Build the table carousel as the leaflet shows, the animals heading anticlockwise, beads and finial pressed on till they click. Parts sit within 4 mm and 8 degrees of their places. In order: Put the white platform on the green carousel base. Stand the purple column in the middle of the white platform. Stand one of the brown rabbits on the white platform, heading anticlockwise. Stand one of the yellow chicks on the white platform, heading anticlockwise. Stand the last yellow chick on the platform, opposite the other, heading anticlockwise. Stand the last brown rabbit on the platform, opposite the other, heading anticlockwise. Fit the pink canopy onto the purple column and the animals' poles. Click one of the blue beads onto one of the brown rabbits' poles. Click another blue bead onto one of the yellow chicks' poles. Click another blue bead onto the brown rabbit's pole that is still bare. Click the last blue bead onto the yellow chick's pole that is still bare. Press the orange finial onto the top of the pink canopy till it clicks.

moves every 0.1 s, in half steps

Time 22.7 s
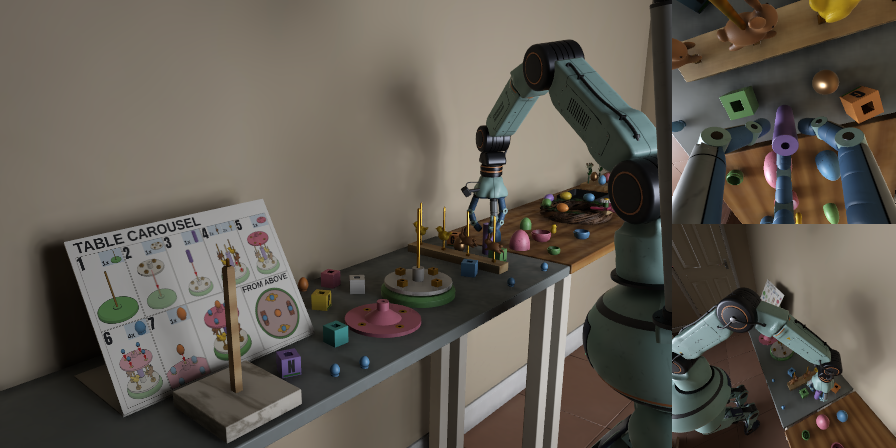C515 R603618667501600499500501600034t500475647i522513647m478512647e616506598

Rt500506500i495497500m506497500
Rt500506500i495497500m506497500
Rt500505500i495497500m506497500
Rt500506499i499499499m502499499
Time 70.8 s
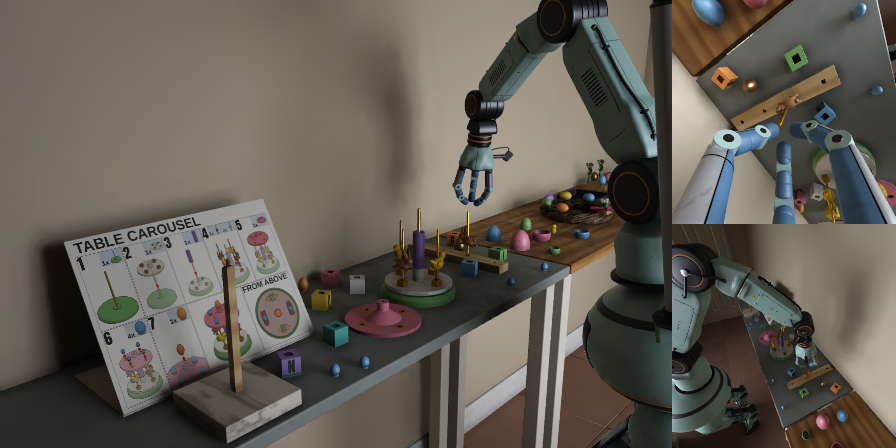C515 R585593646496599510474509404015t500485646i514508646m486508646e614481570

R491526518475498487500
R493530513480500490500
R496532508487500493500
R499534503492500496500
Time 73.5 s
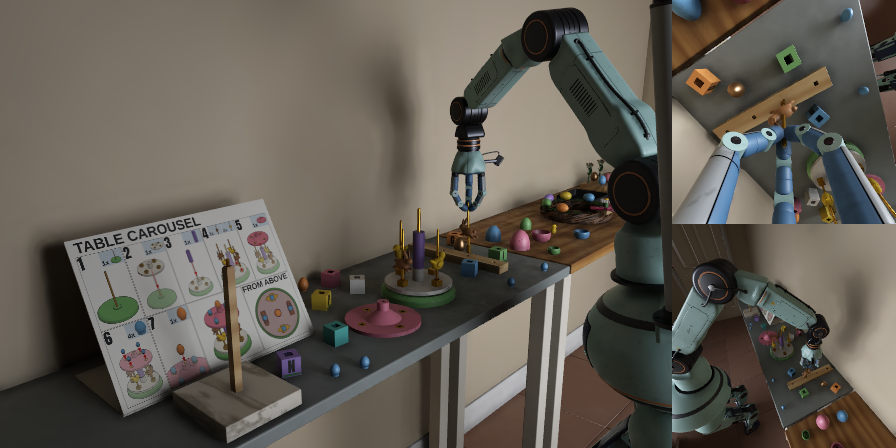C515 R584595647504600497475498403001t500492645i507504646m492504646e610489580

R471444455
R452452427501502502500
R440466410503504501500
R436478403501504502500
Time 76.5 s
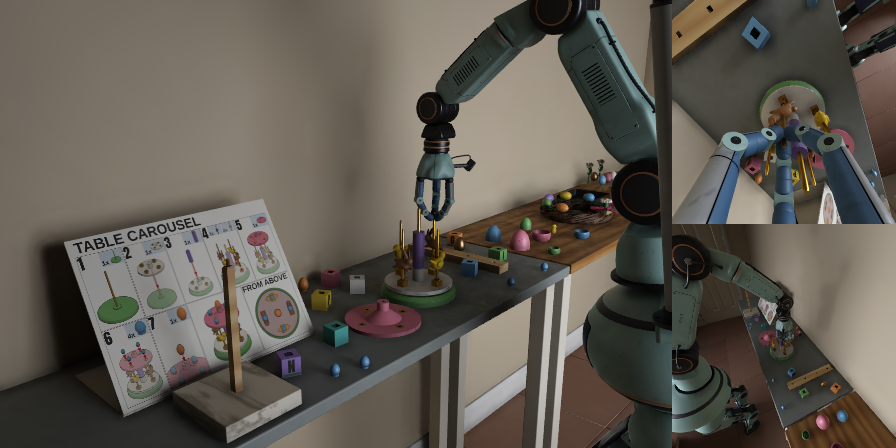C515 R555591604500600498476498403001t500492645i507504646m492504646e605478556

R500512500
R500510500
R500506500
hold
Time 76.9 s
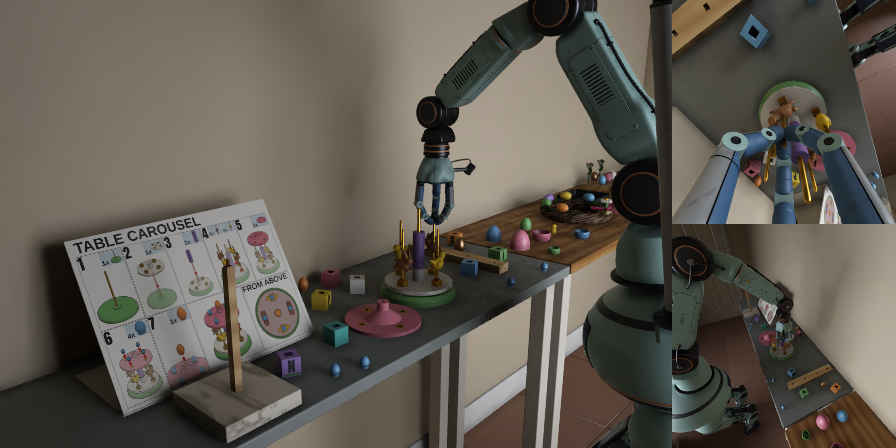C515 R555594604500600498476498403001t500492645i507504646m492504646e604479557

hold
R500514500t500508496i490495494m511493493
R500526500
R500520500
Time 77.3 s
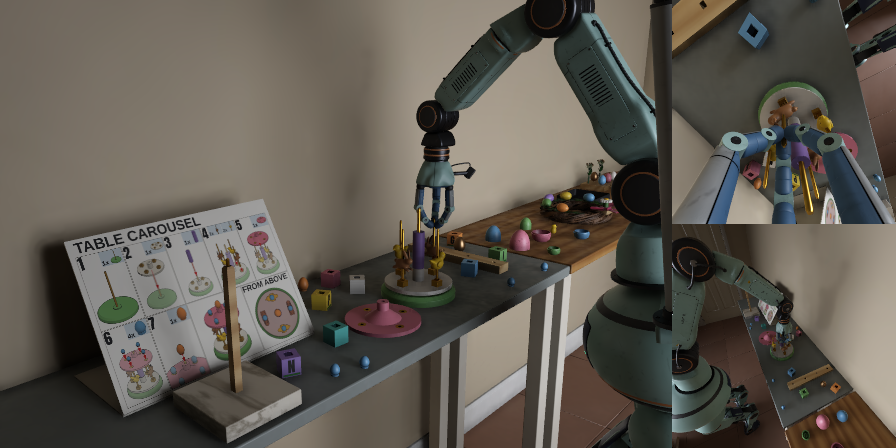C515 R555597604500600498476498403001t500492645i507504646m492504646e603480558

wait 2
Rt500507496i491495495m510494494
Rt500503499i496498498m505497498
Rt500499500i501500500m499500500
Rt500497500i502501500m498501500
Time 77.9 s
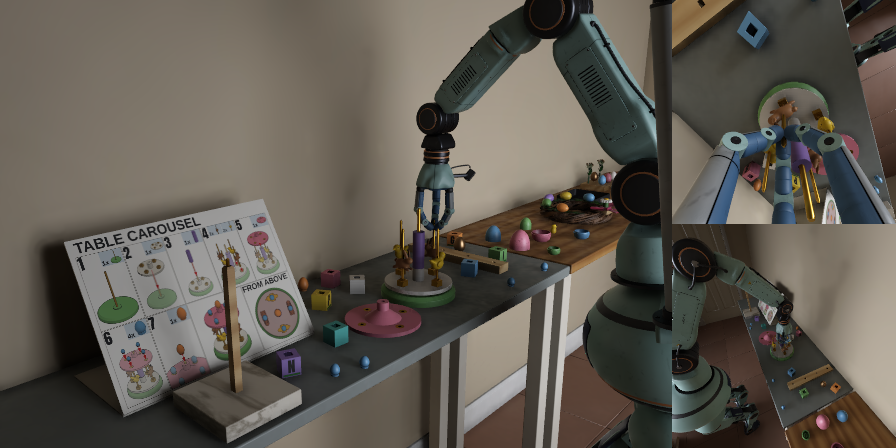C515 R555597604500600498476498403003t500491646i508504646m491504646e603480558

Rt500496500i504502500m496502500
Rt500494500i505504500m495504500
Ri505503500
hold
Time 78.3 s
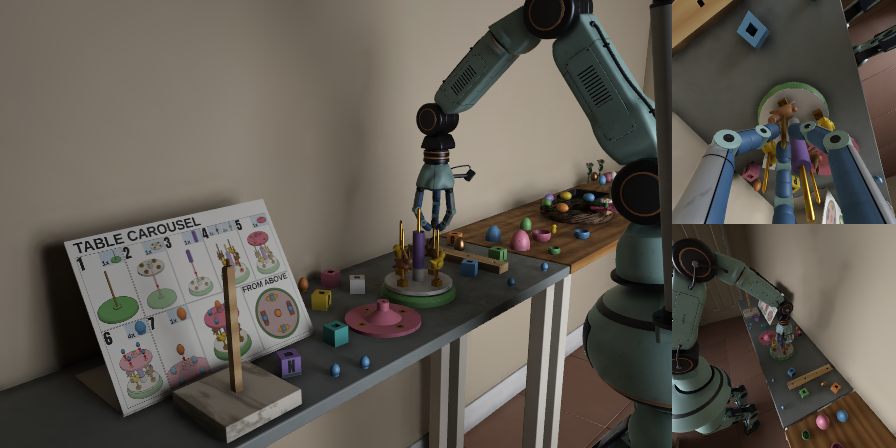C515 R555597604500600498476498403014t500485646i513507646m487507646e603480558

Rt500499501
hold
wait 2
R500482500t500491500i507505501m492505501
R500460500t500490500i509506501m491505501
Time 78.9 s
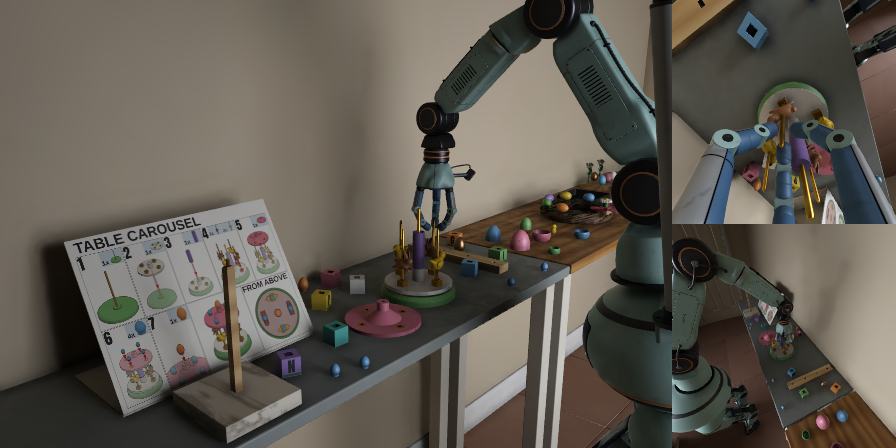C515 R555597604500600498476498403018t500483647i515508646m485508646e603479557

R499444498501500502500t500492500m493504500
R500432494502500506500i504502500
R502420479502498508500
R499422458503498510500m499501500
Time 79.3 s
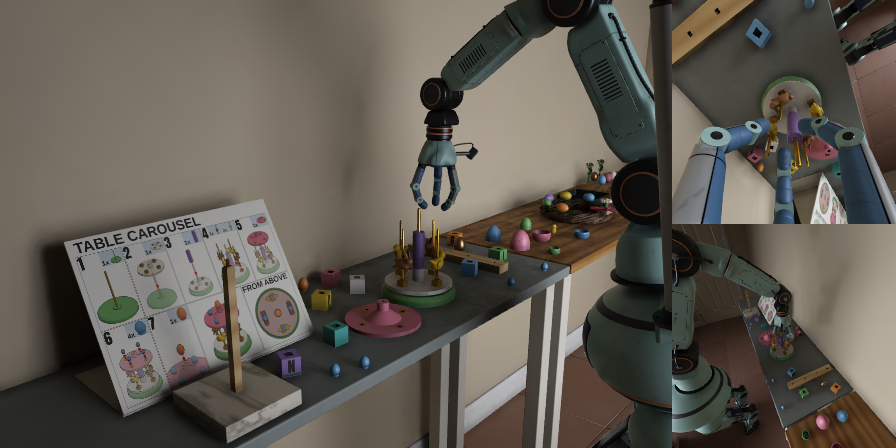C515 R555581602497600499477498403037t500473647i523513647m477513647e610474550

R489466430503498510500
R478520409503498510500
R465552408504498511500
R459564416502498512500
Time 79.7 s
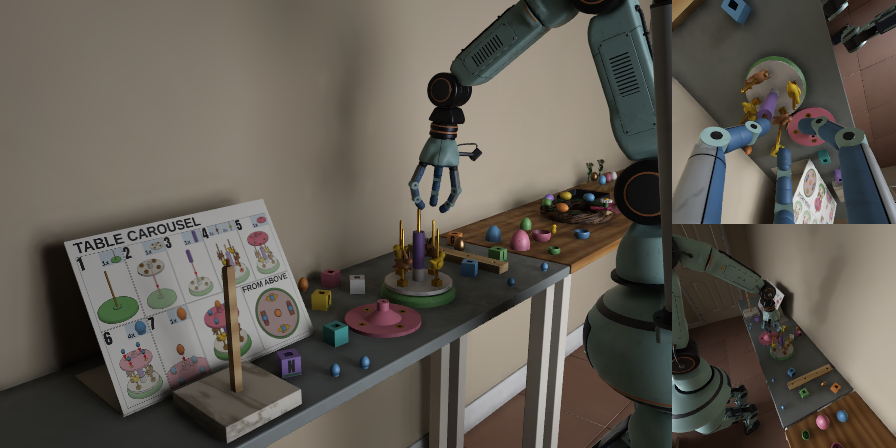C515 R552580587490599502478500402038t500473647i523513647m477514647e616470542

R455568422502498512500
R448568422504498511500
R444564421504496513500
R441560424502496514500
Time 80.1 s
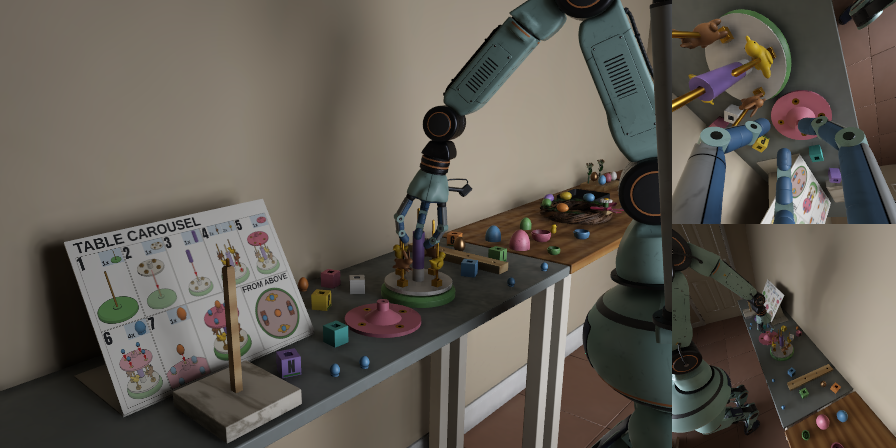C515 R539596567480598505481501402038t500473647i523513647m477514647e608473541

R445552431502498512500
R452542442503498510500
R465534456502498508500
R478526471502500506500
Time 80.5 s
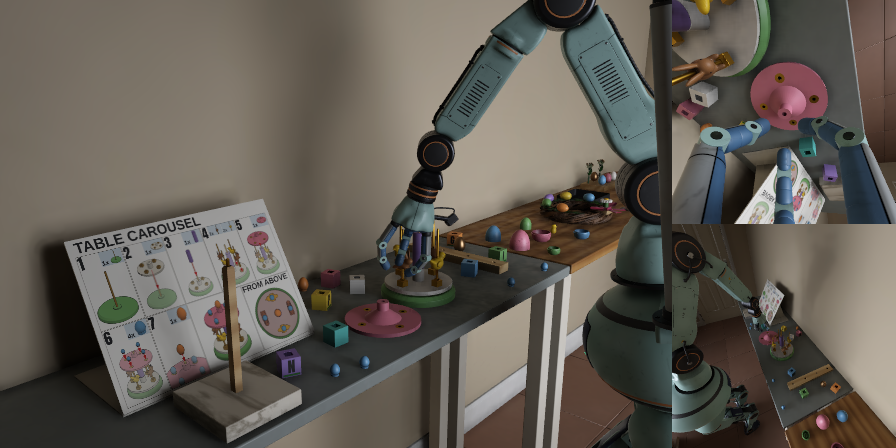C515 R530605555474596507482502402038t500473647i523513647m477514647e598477540

R489514487
hold
hold
hold
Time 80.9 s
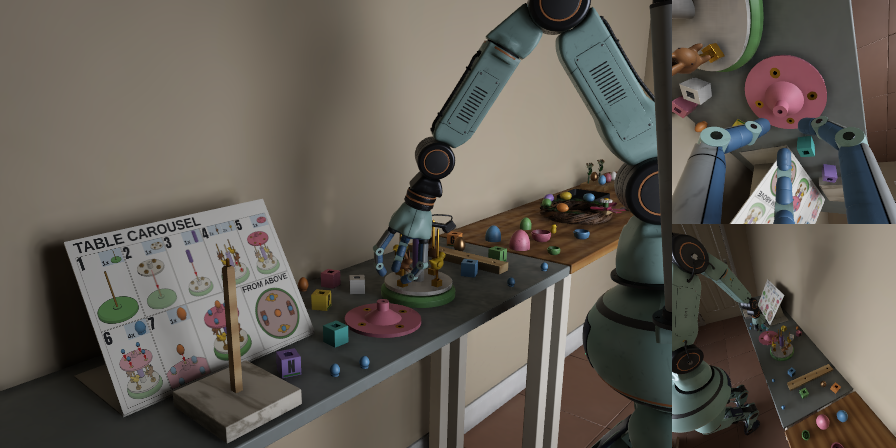C515 R528607553472596508482503402038t500473647i523513647m477514647e596478539

hold
hold
hold
R495510504498500494500
R487520506496500487500
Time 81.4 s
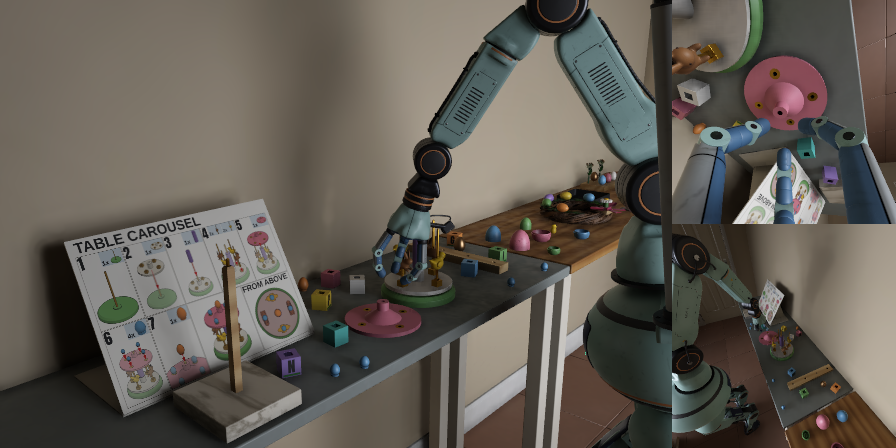C515 R527609553475597507482502402038t500473647i523513647m477514647e595478540

R480528509495500478500
R476534512494500475500
R476538512492500473500
R478540511492498475500
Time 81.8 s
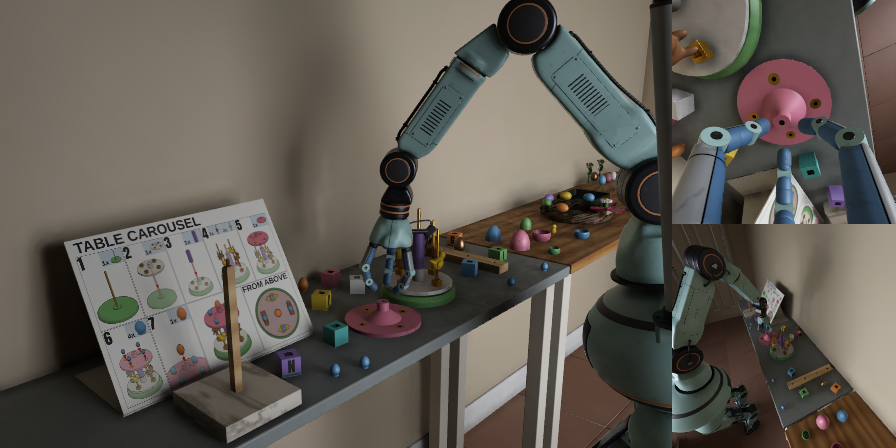C515 R523616556494600502482501402038t500473647i523513647m477514647e584487543

R485540507494498481500
R494538502498500488500
R500536500
R500532500
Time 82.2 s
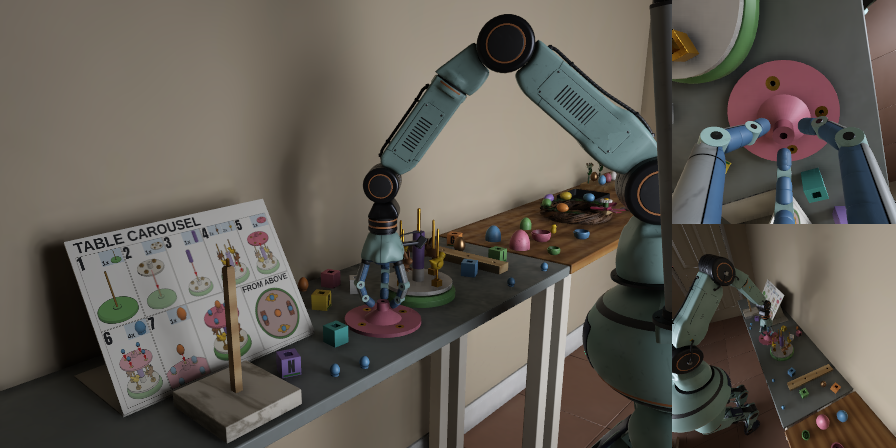C515 R522624556502600500482501402038t500473647i523513647m477514647e575495545

R500520500500500500500
hold
hold
hold
Rt500506500i495497500m504497500
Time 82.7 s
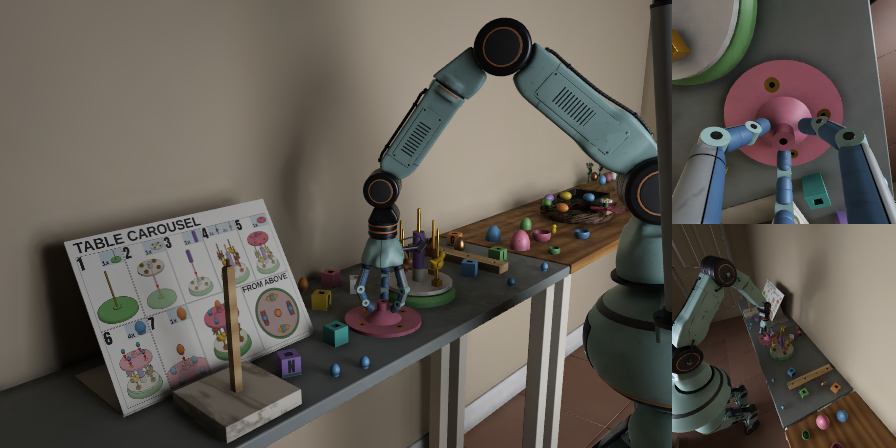C515 R522626556502600500482500402037t500474647i523513647m477514647e574496545

hold
Rt500506500i495497500m504497500
Rt500506500i495497500m505498500
Rt500506500i495497500m505498500
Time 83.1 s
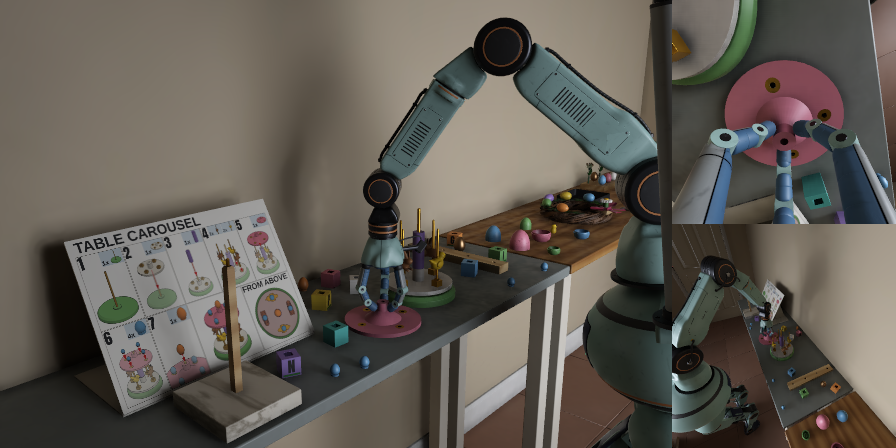C515 R522626556502600500482500402023t500481647i517510647m482510647e574496545

Rt500500499i495497500m505498500
Rt500504498i496497498m504498498
Rt500509496i490494494m510494495
Rt500514494i484491490m515491491
Rt500514493i483491490m516490490
hold
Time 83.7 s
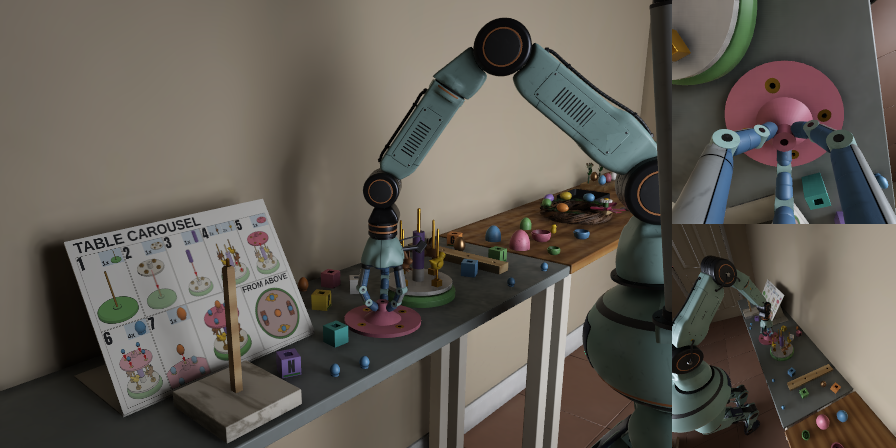C515 R522626556502600500482500402020t500483646i515509646m484510646e574496545

Rt500513494i484491491m516490491
hold
hold
R500478500
R502456499
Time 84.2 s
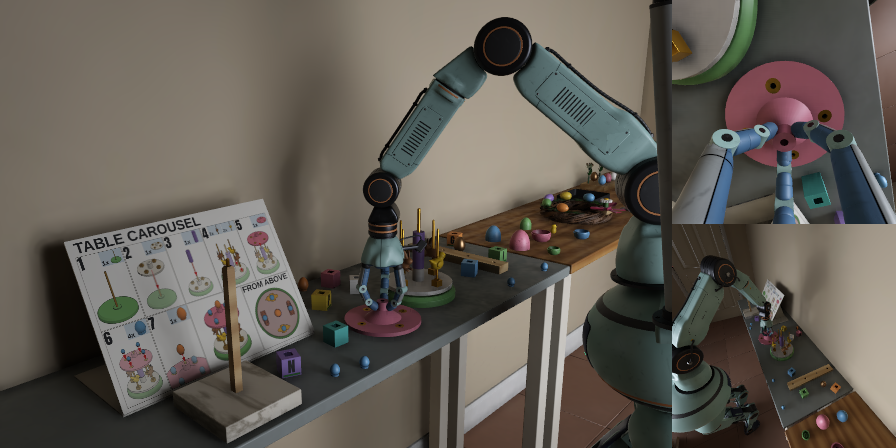C515 R522626556502600500482500402020t500483646i515509646m484510646e575495545

R514438491500496500500
R528426483500494500500
R546414481500492500500
R563408487499490498500
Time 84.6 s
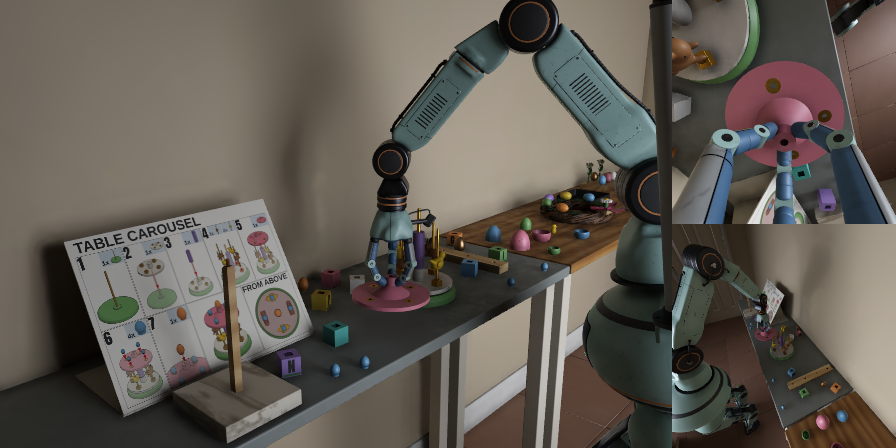C515 R527609553501600501486501401020t500483646i515509646m484510646e586484542

R570404501497490499500
R570406516497490499500
R568406529499490498500
R566408536502492499500
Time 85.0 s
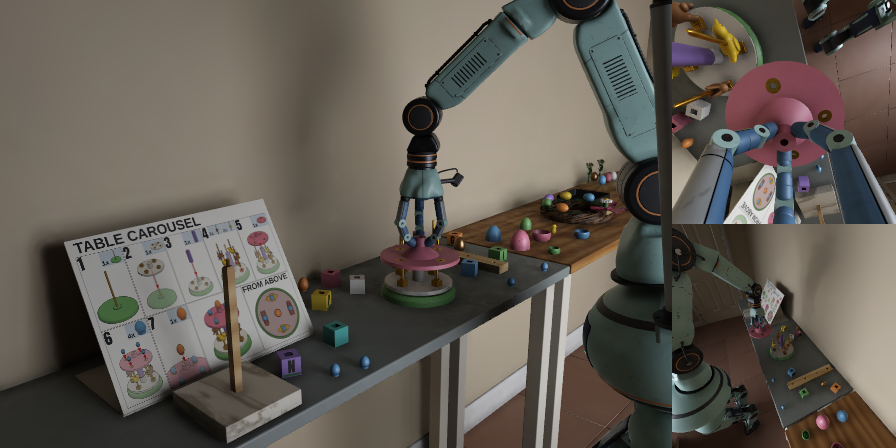C515 R543588556501600500494500400020t500483646i515509646m484510646e608472538

R560416538500492500500
R553430536499494498500
R540450527499496498500
R527468519499496498500
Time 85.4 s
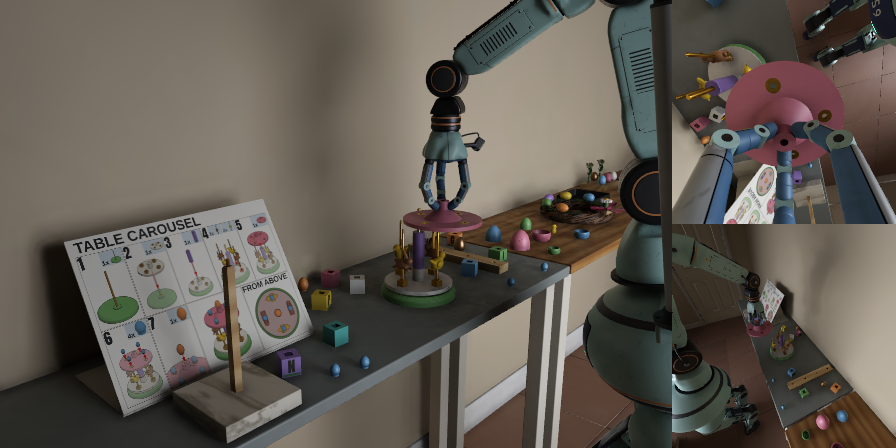C515 R554573563501600499499499400020t500483646i515509646m484510646e623467535

R514484510
hold
hold
hold
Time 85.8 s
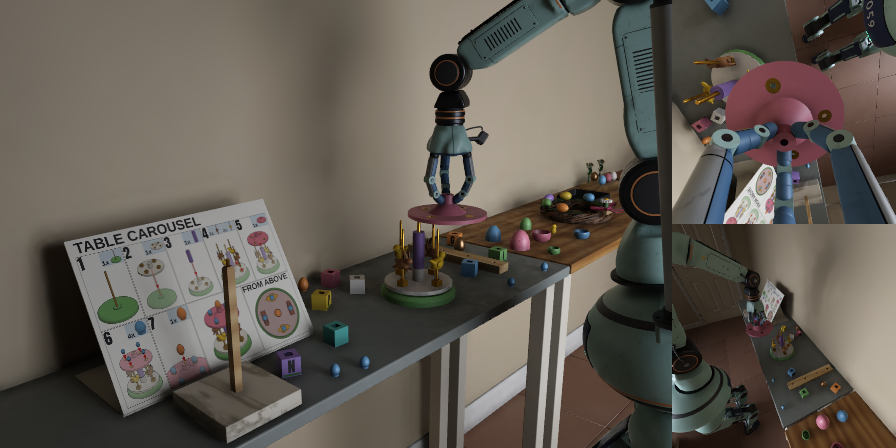C515 R556571564501600499500499400020t500483646i515509646m484510646e625467534

hold
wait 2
R493500519
R487502540
R481502554
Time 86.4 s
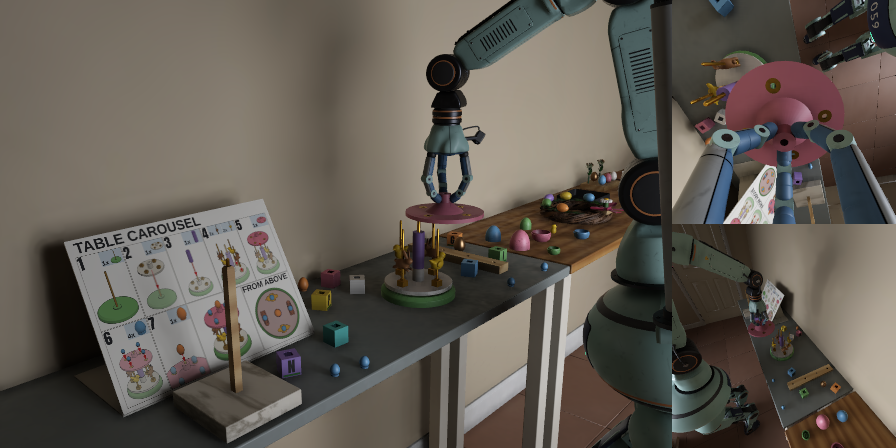C515 R554571568502600499500499400020t500483646i515509646m484510646e622468536

R478502564502500499500m516489491
R477504568
R479504567503500501500
R479502565
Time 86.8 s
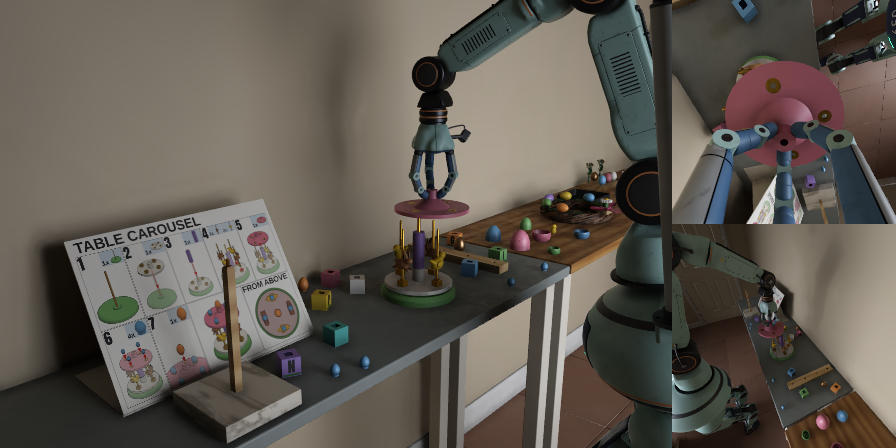C515 R550572583502600500500500400020t500483646i515509646m483509646e614470542

R478502564
R481506554502502499500
R487508540
R493510523503500501500
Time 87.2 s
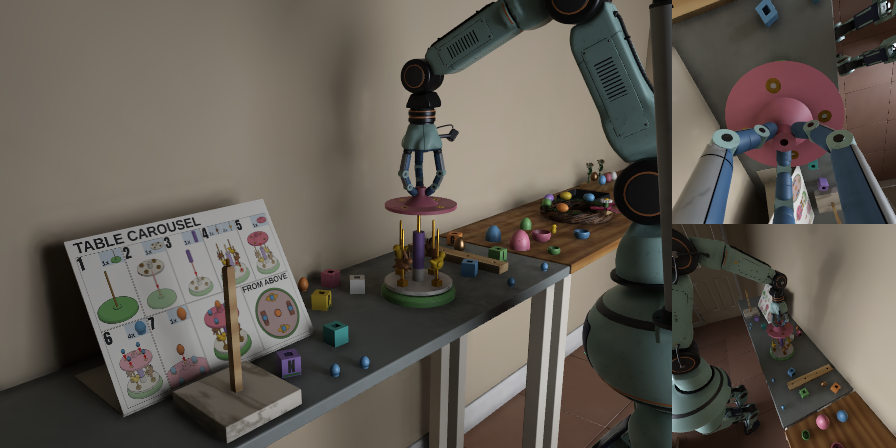C515 R545573595502600500499500400020t500483646i515509646m483509646e608474548

R498512507
R500514500
R499514498
hold
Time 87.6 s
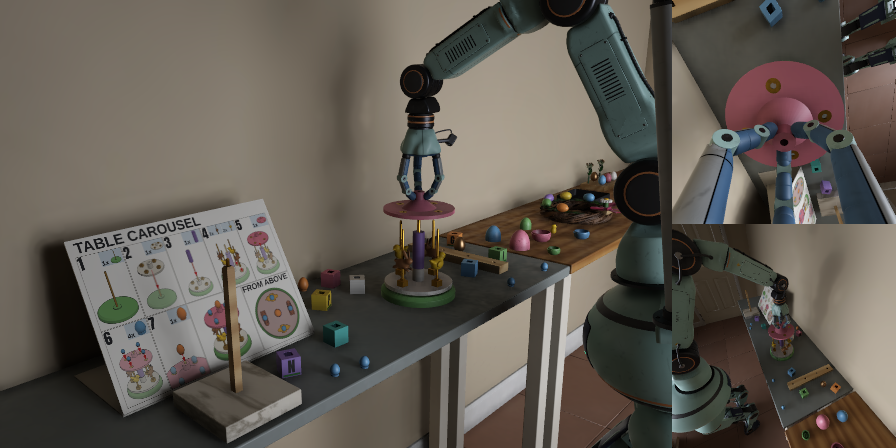C515 R545576596501600501499501400020t500483646i515509646m483509646e607475549

hold
hold
R500516500
R500534500
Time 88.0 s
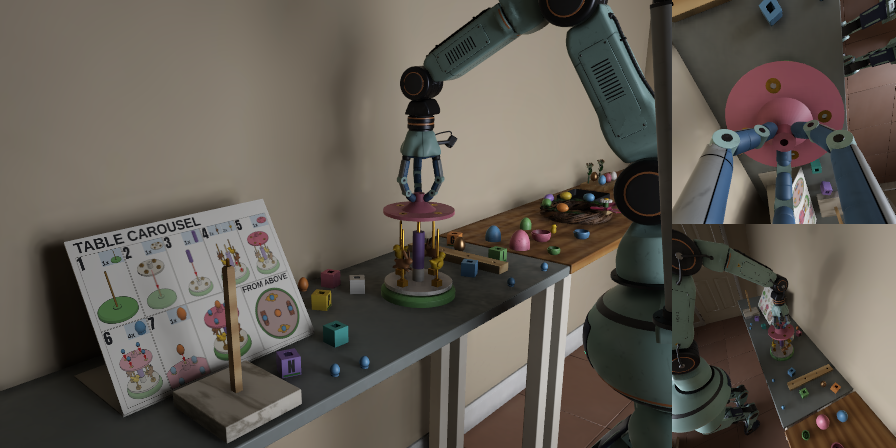C515 R545578595501600501499501400020t500483646i515509646m483509646e606475549

R500536500
R501530502
R501524502
R500518500
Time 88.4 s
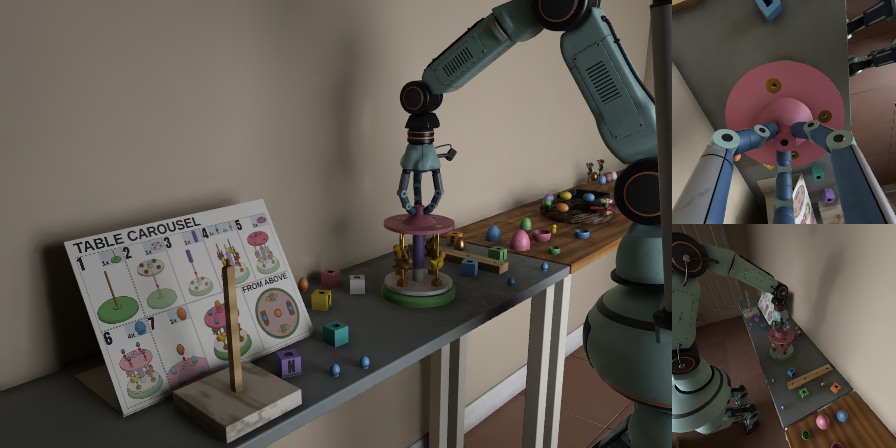C515 R545585595501600501499501400020t500483646i515509646m483509646e604477551

R500510500
hold
hold
hold
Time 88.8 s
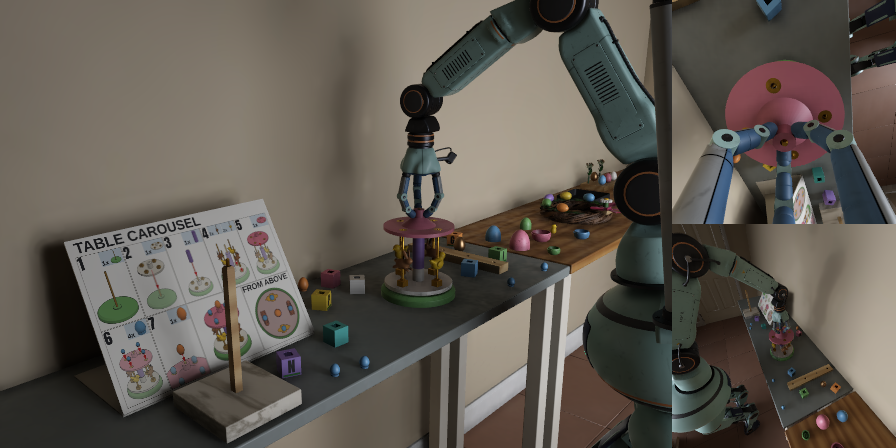C515 R545586595501600501499501400020t500483646i515509646m483509646e603477551

R500510500
R500516500
R500512500
hold
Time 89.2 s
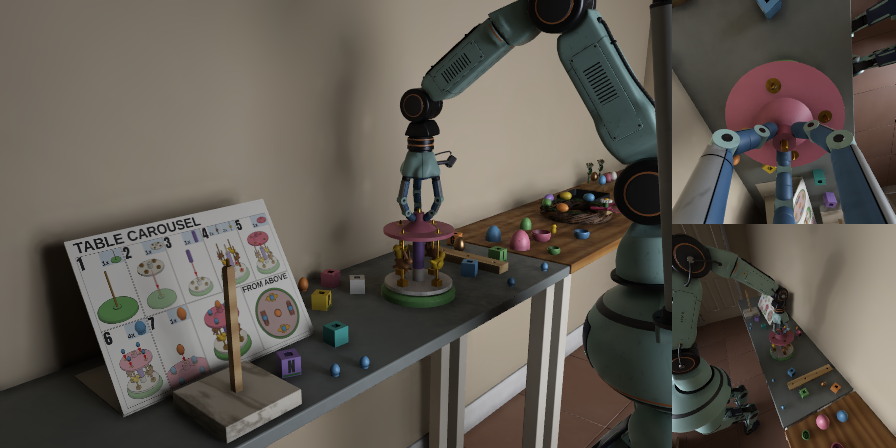C515 R545588595501600501499501400020t500483646i515509646m483509646e602478552

hold
Rt500506497i492495496m508494496
Rt500501500i500500501m501500500
Rt500498500i502501500m498501500
Rt500496500i503502500m497502500
Rt500494499i505503499m496502499
Rt500495500m496502500
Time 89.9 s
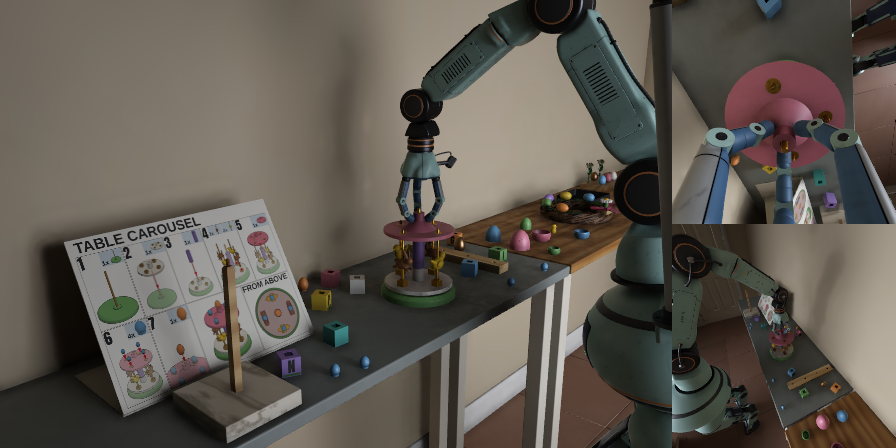C515 R545589595501600501499501400030t500477646i519511646m479512646e602478552

Rm499501500
hold
hold
hold
R500482500
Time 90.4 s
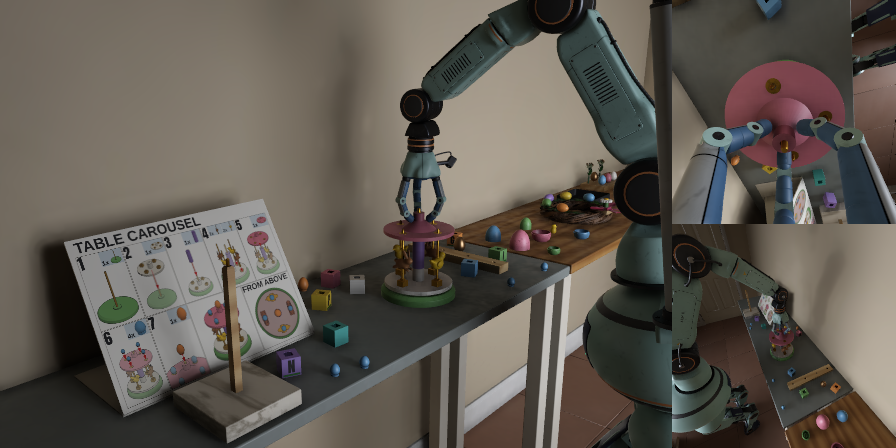C515 R545588595501600501499501400033t500476646i521513646m479512646e602478552

R502462499
R506450500
R515450500
R546470498
